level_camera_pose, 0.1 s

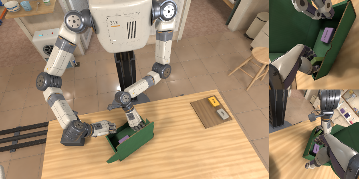R -202 830 288, 0 100 0, 87 0 49, 89, tips 15 -5 124, 21 99 125, 4 99 125, -12 99 122, -28 98 106. L -17 899 355, 35 93 15, -20 -8 98, 30, tips 15 -24 124, 21 -70 125, 4 -69 125, -12 -69 122, -28 -72 109. Base. Camera 1762, -3 82 56, 100 4 0
R449707322500600500587500549089t500500500i500500500m500500500r500500500l500500500 L496725339535593515480492598030t500500500i500500500m500500500r500500500l500500500 B500500500

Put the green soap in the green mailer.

Rl500501499 L496725339535593515480492598022t500496500i500504500m500505500r500506500l500505500
